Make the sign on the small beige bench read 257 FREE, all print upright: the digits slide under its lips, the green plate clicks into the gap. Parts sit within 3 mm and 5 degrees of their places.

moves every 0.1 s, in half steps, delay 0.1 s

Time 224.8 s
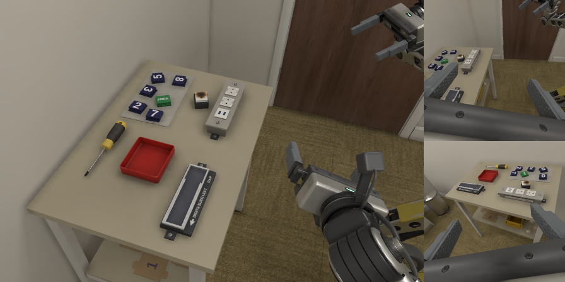C545 R601615452412543478475499597110e667647507 L551608347508532595593530482110e600637278

hold
B504500501
B513500505
B526500511
B538501516
B548501519
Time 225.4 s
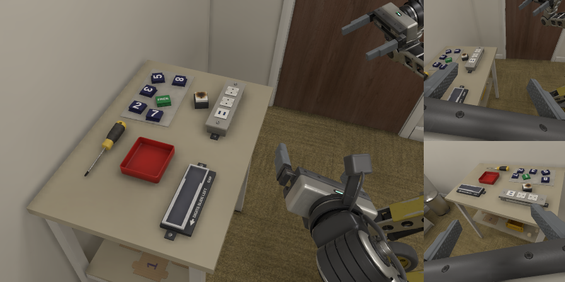C545 R592615451413543476473499596110e660647507 L544608345506532595594531484110e596637278

B555501522
B560501524
L500500498 B562501525
B562501525
B558502524
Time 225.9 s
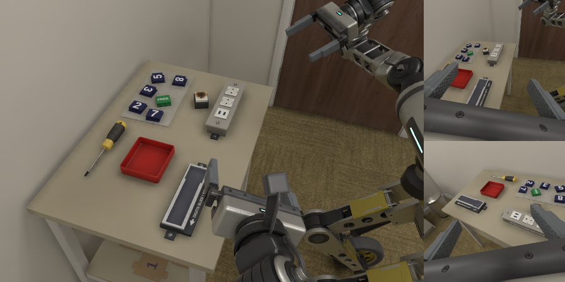C545 R554615447415543469465499594110e619647509 L516608337498532595595530492110e575637274

L500500500 B551502521
B541501517
B531500513
B519500508
hold
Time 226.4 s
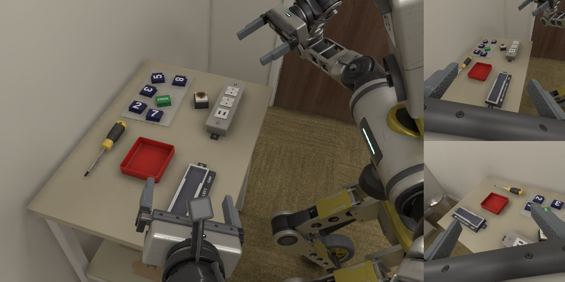C545 R526615441418543463458499591110e583647507 L495608329491532594595530499110e557637270

L502498502
hold
hold
hold
hold
R488490502
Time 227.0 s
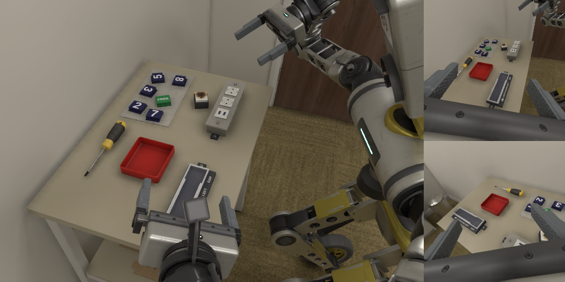C545 R526615441418543463458499591110e581647506 L495608329491532594595530499110e555636270

R478480504502502498500
R471476506502504498500
R467478509501506496500e517442511
R466480511501506496500e481466498
R466478511501506496500e446494487
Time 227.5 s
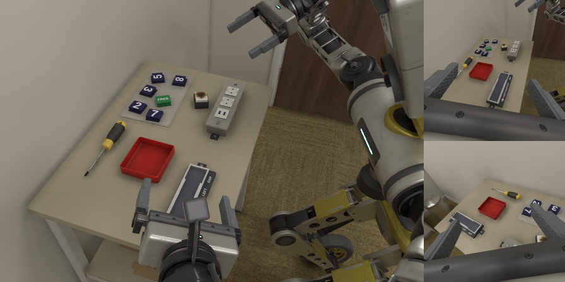C545 R519611442418545466461499592110e585635509 L495608329491532594595531499110e555636270

R453480512503510493500e417498472
R426482517504516489500
R406492521505520485489
R401510525505522483500
R405530526504524481491
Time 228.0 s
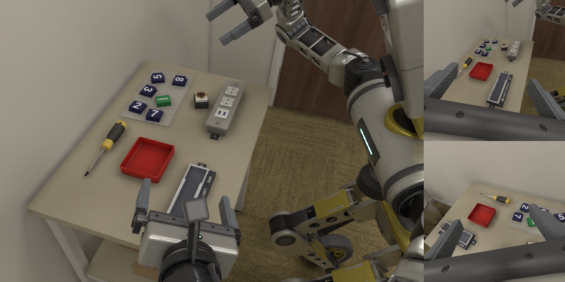C545 R502606447419554476472499596099e564633501 L495608329491532594595530499110e555637270

R409548525504526481500
R415562524504528481491
R423572524502528479500
R427576523499526478490
R431580521499526478500
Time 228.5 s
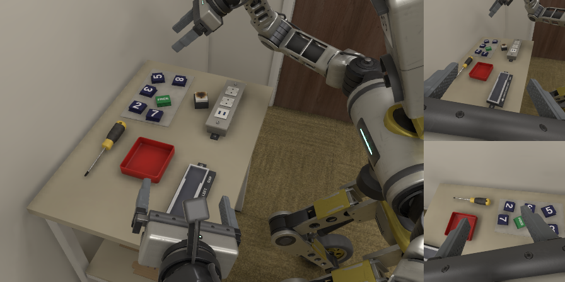C545 R478619453428569497495499600081e552633492 L495608329491532594595530499110e555637270

R432582518498528480491
R434584518498526480500
R438586517496524480491
R442588516494524483500
R446592515495522485495
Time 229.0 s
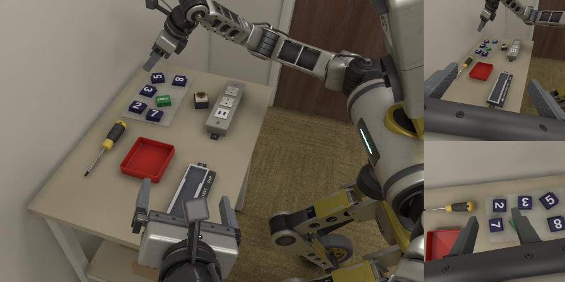C545 R460641458445583511519499598053e542636482 L495608329491532594595530499110e555637270

R451596512495520487500
R459598510496516489500
R471594508496510493500
R483580506
R492556502
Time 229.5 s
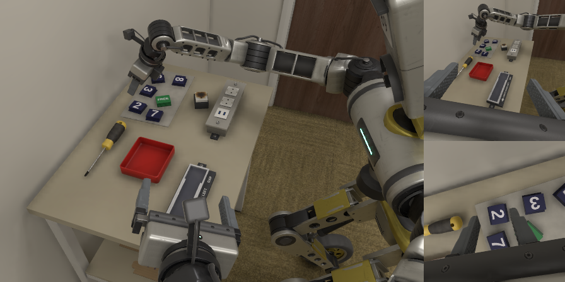C545 R448666461458589516535499594048e536640472 L495608329491532594595530499110e555637270

R496532501
hold
R500504500
hold
hold
hold
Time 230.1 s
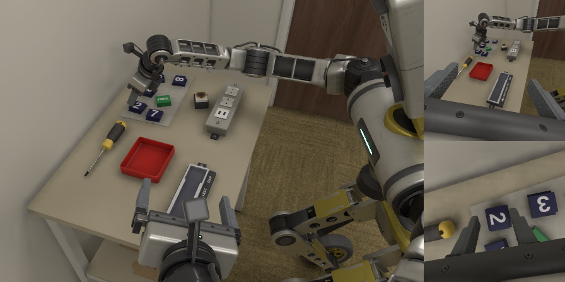C545 R447674462458589516535500594048e537644472 L495608329491532594595530499110e555637270

Re502486508
Re503474514
Re503472514
Re502476510
Re502470510
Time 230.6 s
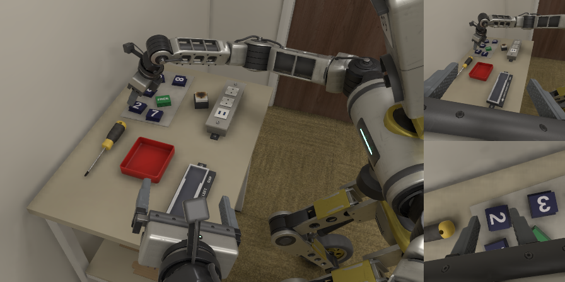C545 R447674461458589516535500594048e537640474 L495608329491532594595530499110e555637270

hold
Re501484504
hold
hold
hold
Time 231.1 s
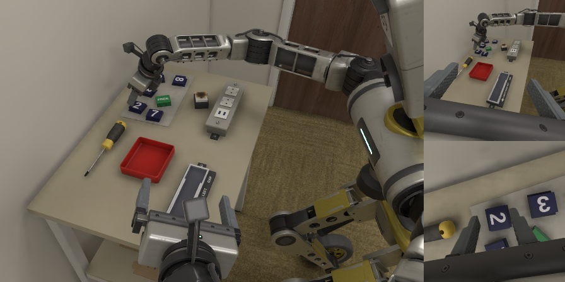C545 R447674462458589516535500594048e538634475 L495608329491532594595530499110e555636270

hold
R500510502
R501522504
R501530504
R498530502
R498524502
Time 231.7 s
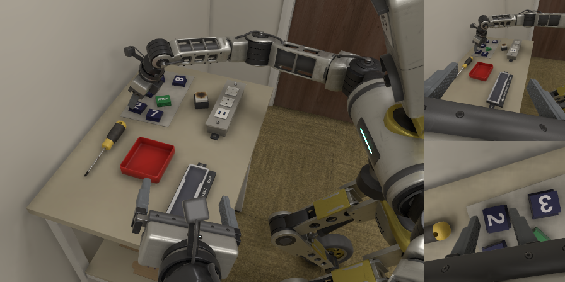C545 R447678462458589516535500594048e538636476 L495608329491532594595530499110e555636270

R500516500
R500506500
R500502500
R500500500500502498475
hold
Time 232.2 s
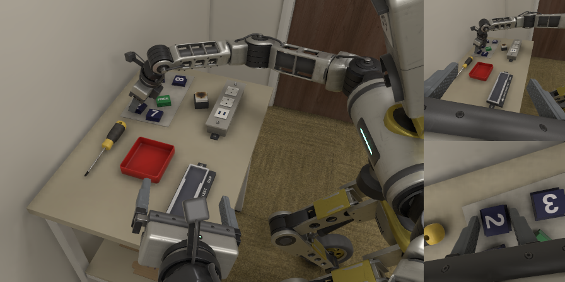C545 R447682462458589516535500594048e538638476 L495608329491532594595530499110e555636270

hold
hold
hold
R500500500
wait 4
R502500502
hold
hold
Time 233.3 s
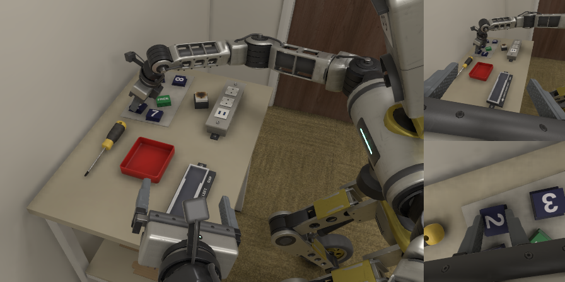C545 R447682463459590516536500593035e538638476 L495608329491532594595530499110e555636270

hold
R502484498
R503468493500496500500
R510452481500486502500
R522446467500474500500
R529452455500466500500
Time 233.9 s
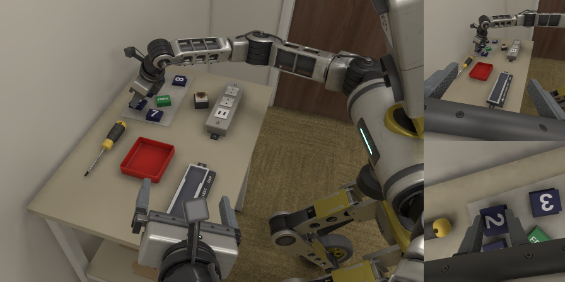C545 R448676461457589514532500595035e539636477 L495608329491532594595530499110e555636270

R534466448500464500500
R534480446500464500500
R534488448500464498500
R535494450500462498500
R533498450500462500500
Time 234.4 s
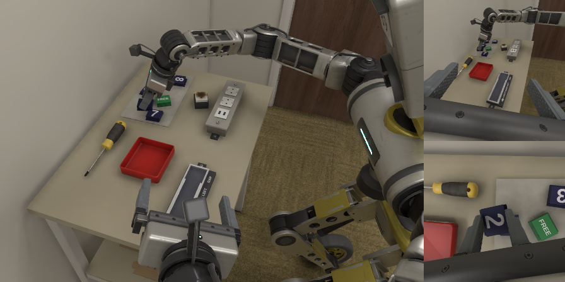C545 R457667447455589500499499600035e543634483 L495608329491532594595530499110e555636270

R531500453498464500500
R531500453498464498500
R531498453500464500500
R531500453500464500500
R531500455500464500500
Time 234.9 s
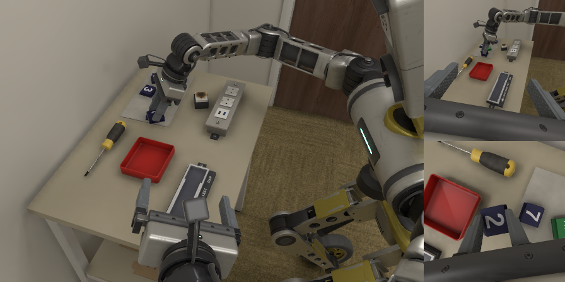C545 R466666434458589484464500593035e545635485 L495608329491532594595530499110e555636270

R531500455500464500500
R533500454500464500500
R533500454500464500500
R533500454500464500500
R535500452500464498500
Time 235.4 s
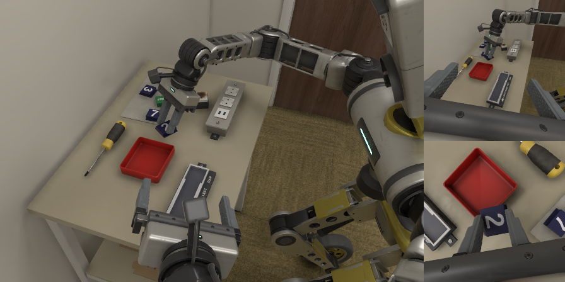C545 R475667421465589471434499576035e545636485 L495608329491532594595530499110e555636270

R537500450500462498500
R538502447500462500500
R540504445500464500500
R543506442500466500500
R548512437500468500500
